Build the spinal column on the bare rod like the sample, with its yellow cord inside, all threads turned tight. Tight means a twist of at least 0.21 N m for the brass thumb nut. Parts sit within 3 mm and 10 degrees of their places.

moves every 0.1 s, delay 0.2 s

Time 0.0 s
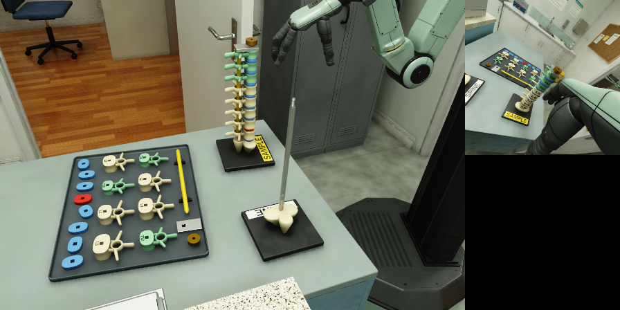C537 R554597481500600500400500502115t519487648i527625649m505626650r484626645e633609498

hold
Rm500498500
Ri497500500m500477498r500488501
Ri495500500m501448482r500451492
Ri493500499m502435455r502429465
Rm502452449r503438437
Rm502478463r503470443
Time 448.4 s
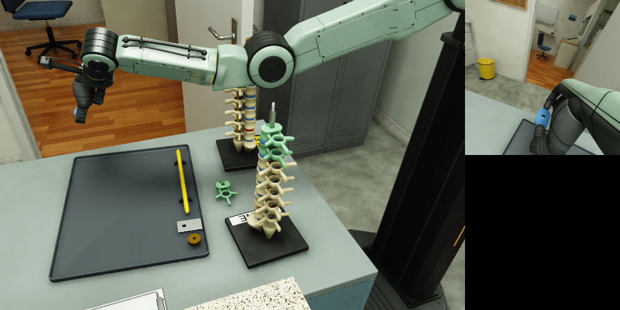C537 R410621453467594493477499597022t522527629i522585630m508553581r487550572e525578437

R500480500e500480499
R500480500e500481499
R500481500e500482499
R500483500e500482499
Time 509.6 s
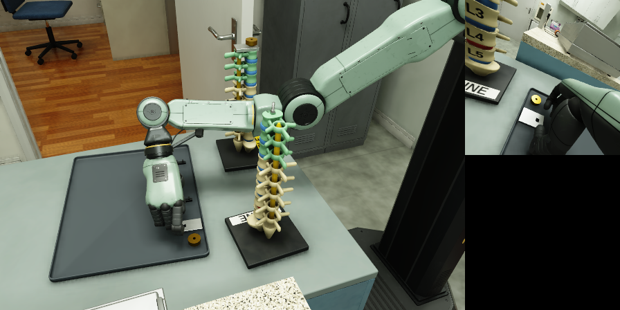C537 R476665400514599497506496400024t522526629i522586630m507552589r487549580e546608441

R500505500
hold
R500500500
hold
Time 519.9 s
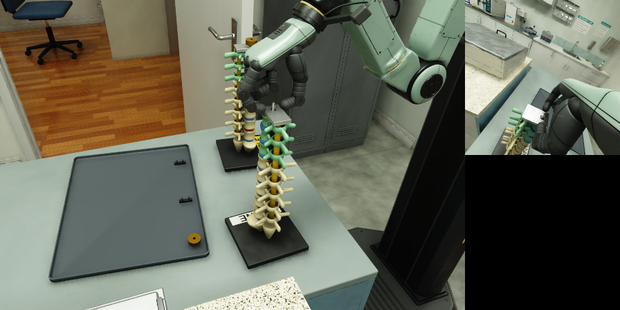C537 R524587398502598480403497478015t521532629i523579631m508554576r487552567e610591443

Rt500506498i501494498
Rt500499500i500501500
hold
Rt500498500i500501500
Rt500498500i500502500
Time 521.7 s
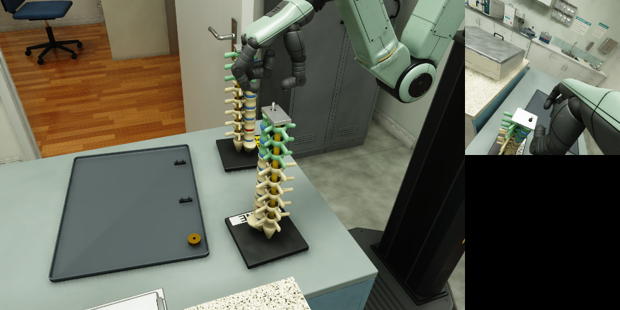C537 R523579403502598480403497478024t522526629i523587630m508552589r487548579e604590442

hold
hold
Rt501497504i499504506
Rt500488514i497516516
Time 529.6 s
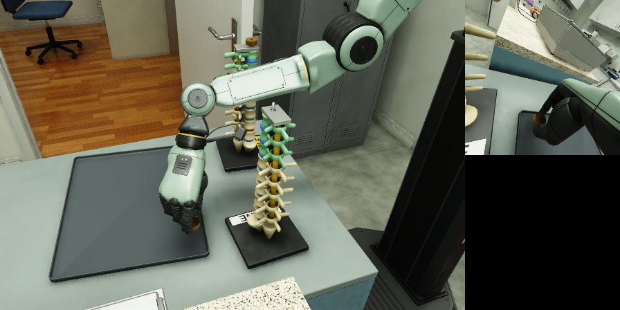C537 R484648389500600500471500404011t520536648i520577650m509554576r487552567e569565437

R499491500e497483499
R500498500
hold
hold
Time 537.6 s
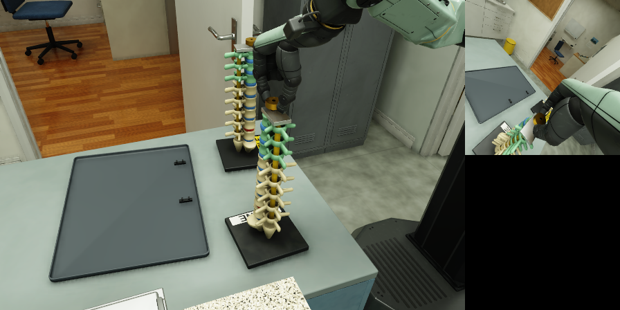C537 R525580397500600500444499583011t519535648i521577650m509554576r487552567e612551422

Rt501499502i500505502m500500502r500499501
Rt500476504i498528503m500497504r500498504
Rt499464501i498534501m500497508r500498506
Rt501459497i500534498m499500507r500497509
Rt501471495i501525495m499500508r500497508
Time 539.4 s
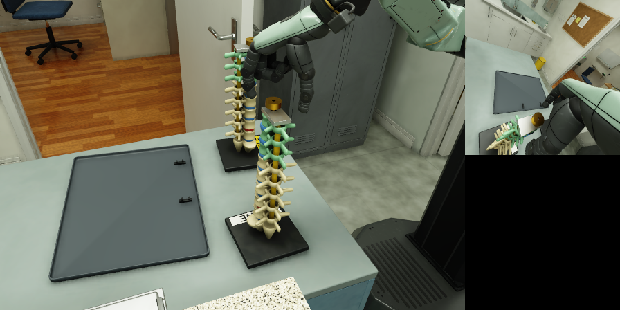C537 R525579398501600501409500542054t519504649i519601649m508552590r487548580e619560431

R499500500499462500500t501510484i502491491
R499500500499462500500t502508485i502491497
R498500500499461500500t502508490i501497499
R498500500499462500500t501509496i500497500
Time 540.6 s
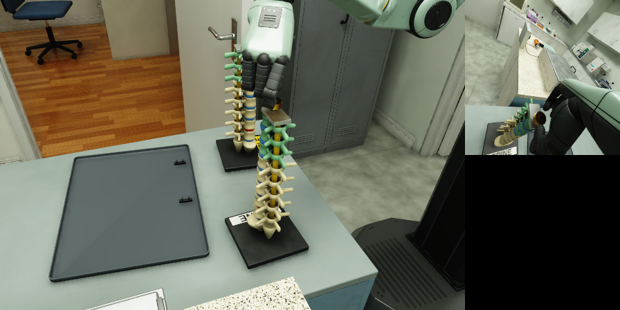C537 R524581397499600500489500401020t522528629i523582631m508552590r487548580e600550447

R500504499500469500500t500501499i500498499m500500499
R501504499500470500500t500501500i500501500m500500501r500500501
R501502500500478500500i500501500
R500500500500491500500r500499500
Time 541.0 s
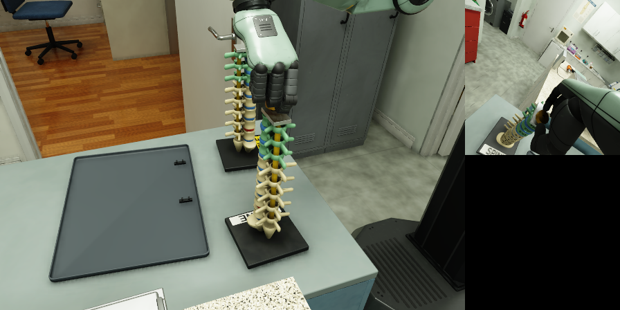C537 R524584397500600500535500406018t522530628i523581630m508553589r487549580e591540445

hold
hold
R500501500t500502500i500498500
R500503500t500505500i500495500
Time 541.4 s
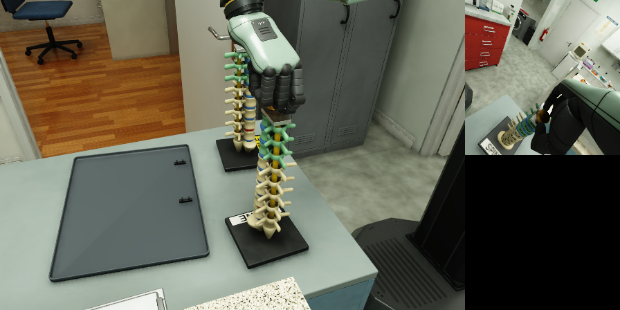C537 R524584397500600500553500415017t522531628i523582630m508552590r487548580e586533442

R500502499500501500500
R500501500i500495500
R500500500500501500500t500500499i500498499m500500499
R500500500500503500500t501505497i501494497m500500497r500500497
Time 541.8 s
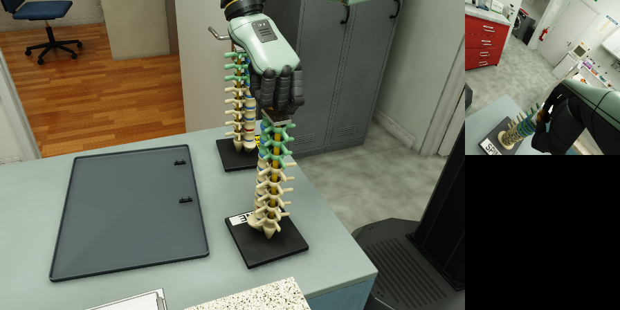C537 R524585397500600500553500415012t522534629i523579630m508552590r487548580e587534442

R500501500500510500500t501510496i502489495m500499496r500500496
R499501501500519500500t502512496i502489495m500500496
R500501501500527500500t501513496i502488496m500500496r500500496
R500501501500533500500m500500496
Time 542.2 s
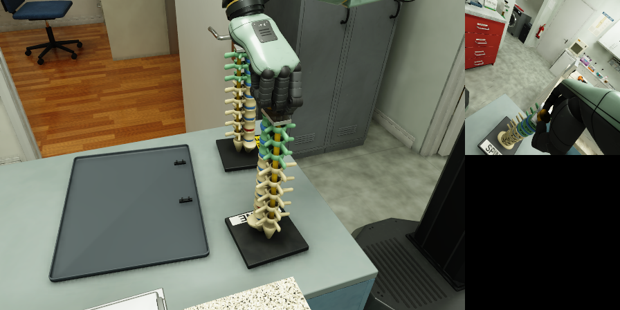C537 R524585397500600500542500409011t522535628i524577630m508552587r487548577e590539444

R500502501500535500500m500500496r500500497
R500502501500537500500i502488495m500500496r500501497
R500503501500539500500
R500503502500539500500m500500496r500501497
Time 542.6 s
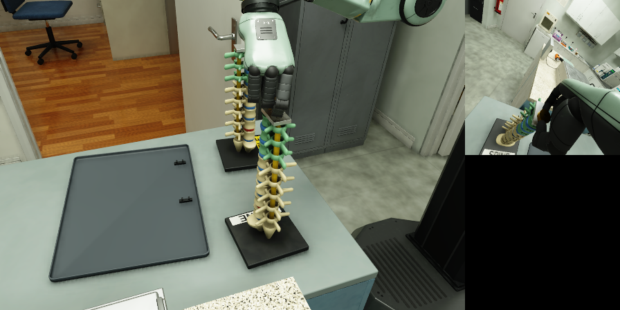C537 R524585397500600500500500400010t522535628i523577630m508552582r487548574e599550447

R500503502500538500500
R500504501500538500500m500501497r500501497
R500504501500538500500
R500503501501537500500
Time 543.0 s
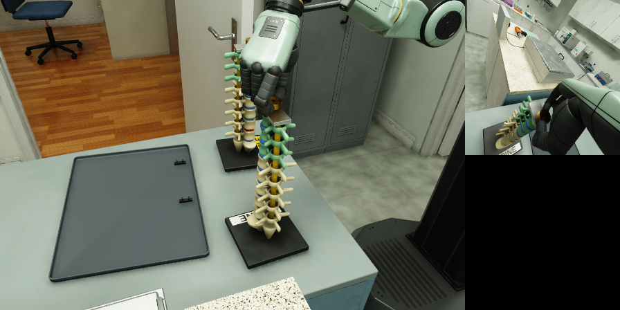C537 R524585397500600499444500417010t522536628i523577630m508552578r487549570e613561448

R500504501501537500500m500501499r500502499
R500504501501537500500
R501503501501537500500
R501503501502537500500
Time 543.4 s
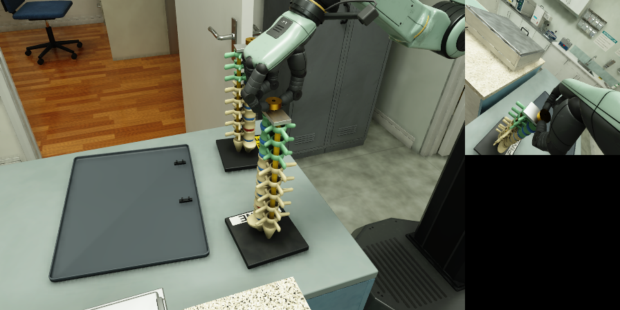C537 R524585398500600498405500468010t522535628i524577630m508554576r487551568e623565443

R500504501502538499500
R501503501501538499500
R501503501501539500500
R501503501501540499500
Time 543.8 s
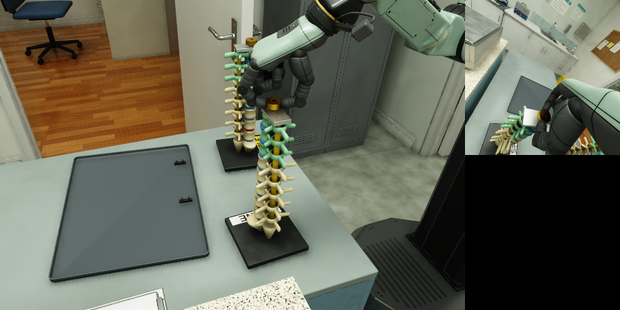C537 R525585398500600499402500517011t522535628i524577630m508554576r487552568e623564437

R501503501501541499500
R501503501501537499500
R501503501501522499500
hold
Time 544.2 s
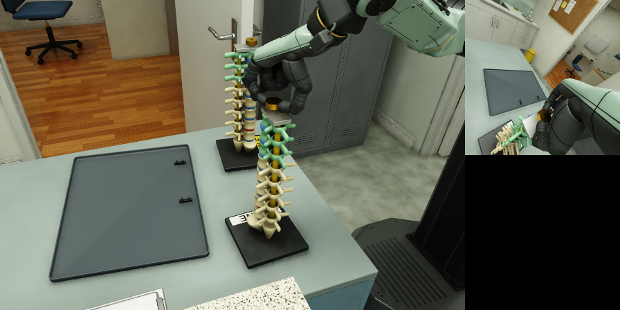C537 R525585398499600499429500571011t522535628i524577630m508554576r487552568e617556427

R500502502501501499500
hold
Rt501509497i501492497
R500502501t500502499i500497499
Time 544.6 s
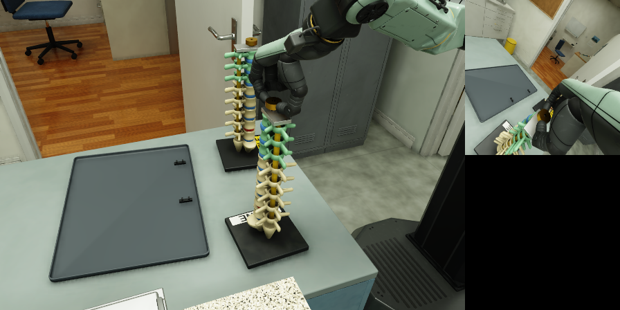C537 R525585398499600499444500583011t522535628i524576630m508554576r487552568e613552424

R500501501500499499500t500499500i500501500
R500500501
R500500502500495499500t500499500
R500500502500480499500t500499500i500501500
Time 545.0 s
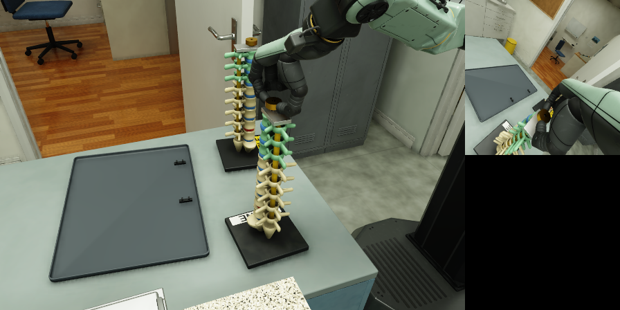C537 R525585397499600499444500583013t523534628i523578630m508554576r487552568e613552424

R499500501500465500500t500497500i500503499
R499499502500459500500t500496500
R499499502500459500500i500502500
R499500501500460501500t500499500m500500501r500500501
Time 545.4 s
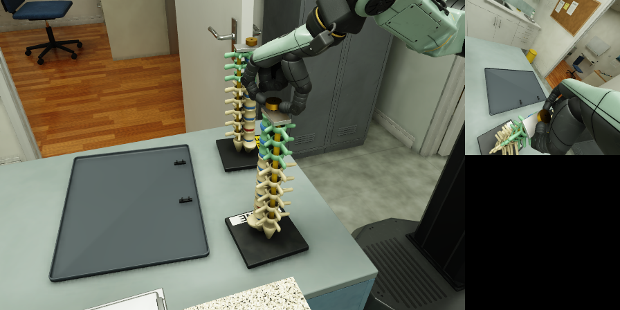C537 R525585398500600500418501557016t523532628i523580629m508554576r487552568e618558428

R499501500500461501500t500501500m500499506r500498505
R499501500500462500500m500498509r500497508
R499500500499463500500i500501501m500498509r500497508
R499499500499463500500m500500507r500499506
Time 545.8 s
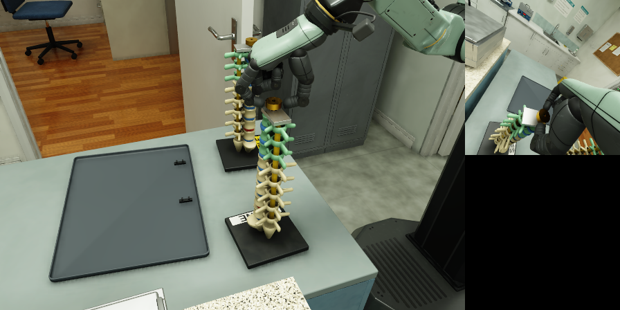C537 R525585398500600501400500499018t523530628i523581630m508553579r487551570e623564439

R498500500499463500500m500500505r500500504
R498500499499463500500m500501503r500500503
R499500499499463500500m500500502
R499500499499462500500
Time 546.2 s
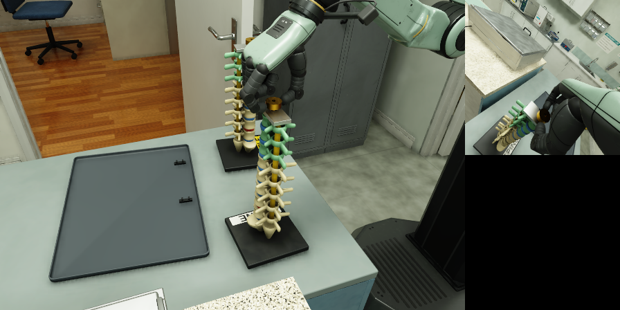C537 R524585398500600500416500446017t523531628i523582631m508552588r487549578e621565445

R499499499499461500500
R499499499500460499500
R499500499500460499500
R499500499499460500500
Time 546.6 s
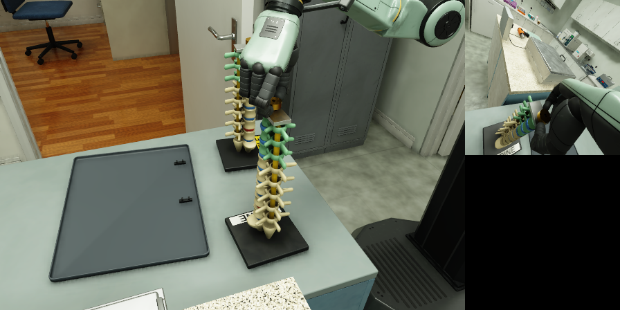C537 R524585397499600500460500408017t523531628i523582631m508552589r487549579e611560448

R500499499499461500500
R500498499500464500500
R500499499500467499500
R500499499500471499500
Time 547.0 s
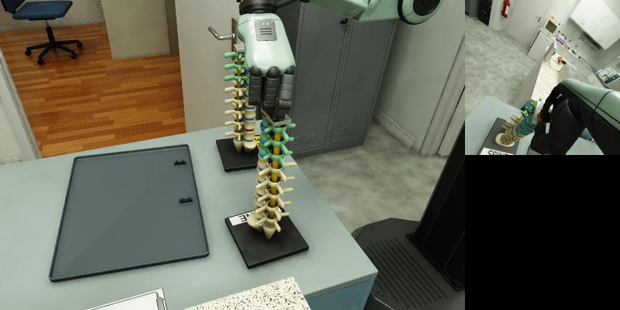C537 R524585397499600500526500404017t523531628i523582631m508552589r487549579e593543446

R501499500500482500500
R501499500
R501500500500499500500
hold
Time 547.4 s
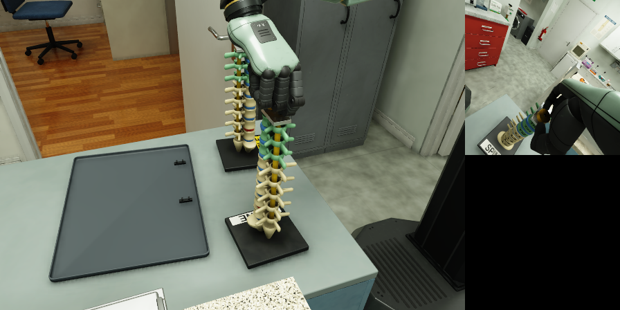C537 R524585397500600499553499415017t523531628i523582631m508552589r487549579e586534442

R500500500
hold
hold
R499500500t500503500i500497500
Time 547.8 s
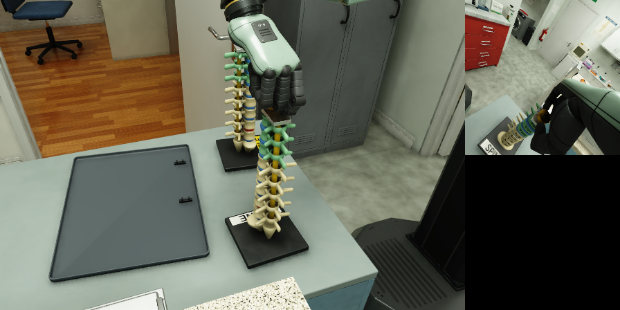C537 R524585397500600499553499415017t523531628i523582631m508552589r487549579e586533442

R499500500t500505500i500495500
R500500500501501500500i500495500
Ri500499500
R500500500500501500500t500500499i500497498
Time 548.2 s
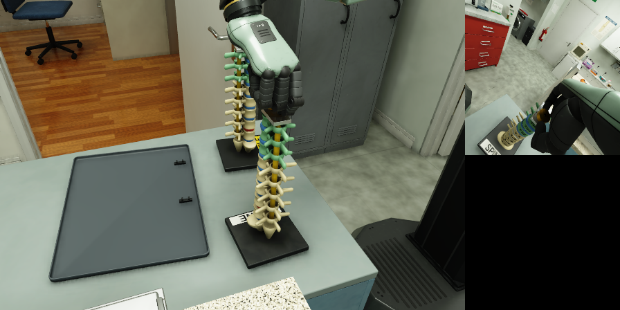C537 R524585397500600500552500415012t523534629i523579631m508552589r487549579e586533442

R500500500500503500500t500505497i501492496m500500497r500500497
R500501500500510500500t501510495i502488494m500500496r500500496
R499501500500519500500t501511496i502488495
R499500501500527500500t501512496i502488496m500500496r500500497
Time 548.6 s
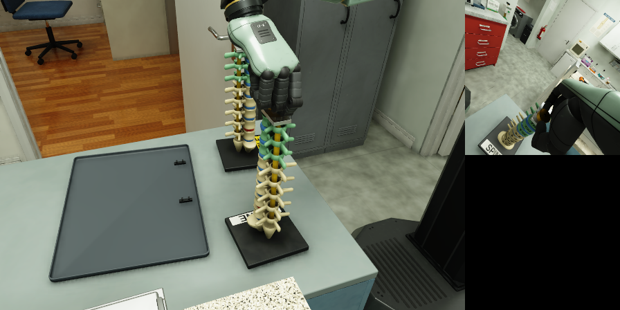C537 R524586397500600500546500411011t522534628i523577630m508552587r487549577e588536443

R500500502500533500500m500500496r500500497
R500501501500535500500t501512496m500500496r500500497
R500502501500536500500i502488495m500500496r500500497
R500502501500538500500m500500496r500501497
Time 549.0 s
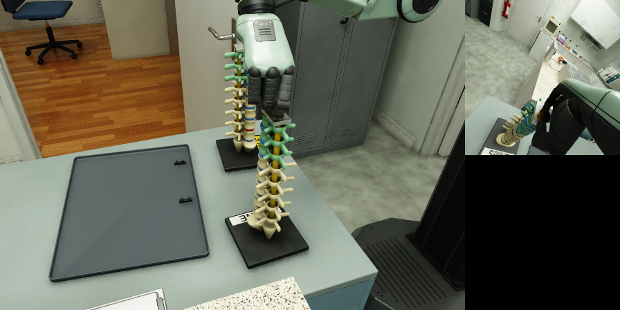C537 R524585397500600500506500400010t522535628i523577630m508552583r487549574e596546446

R500503501500539500500
R500503501500538501500m500501497r500501497
R500503501500537500500
R500503501501537500500
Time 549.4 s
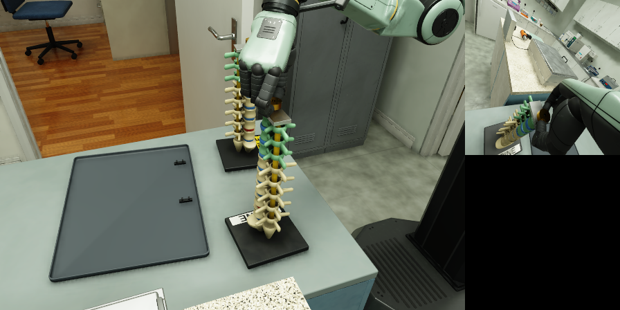C537 R524586398500600499444499417010t523535628i523577630m508553578r487550570e613561448

R500503500501537500500m500501498r500502498
R500503500501537500500
R500503500501537500500
R500503500501537499500
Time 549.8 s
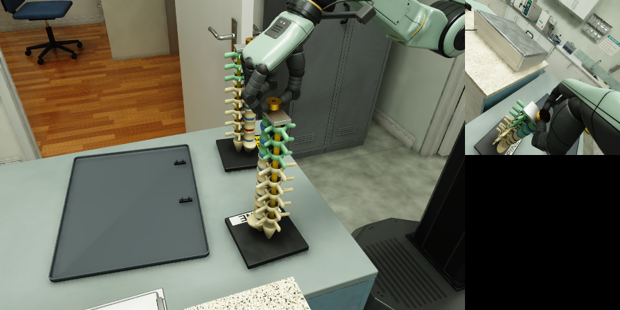C537 R524586398500600499411499455011t523535628i523577630m508554576r487551568e620565446

R500503500501537499500
R500503500502537499500
R500503499502538499500
R500503499501538499500
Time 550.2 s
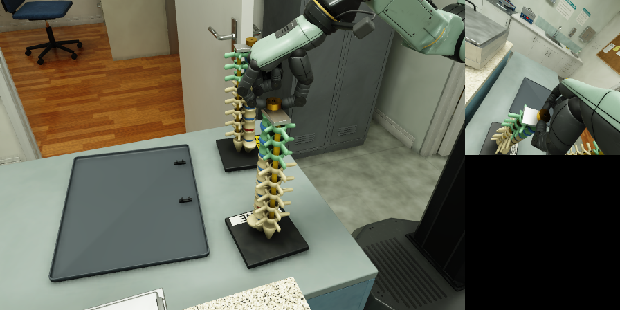C537 R525586398500600498401500510011t523535628i524576630m508554575r487552567e623565440

R500503499501539499500
R500503499502541498500
R500503499502537498500
R499503500502522499500
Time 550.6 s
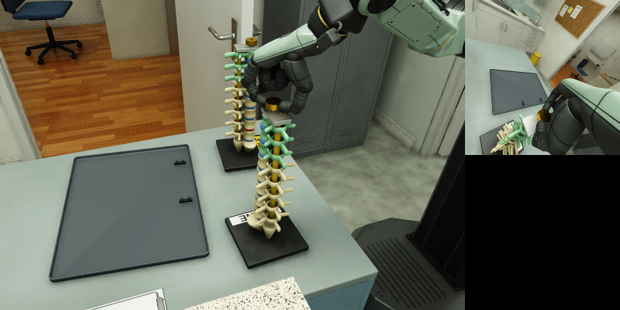C537 R525586398499600498429501571011t522535628i524576630m508554575r487552567e616556427

R499502500
hold
hold
R499502500t501508497i501492497
